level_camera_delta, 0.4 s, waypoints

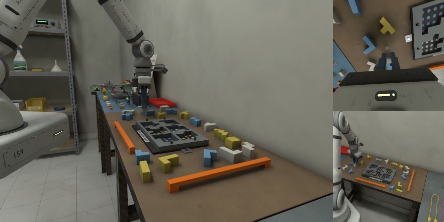R -93 159 804, 1 100 0, 21 0 -98, 14. Camera 221, 0 22 98, 100 -2 0

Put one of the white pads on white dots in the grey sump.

R553487441500553500496
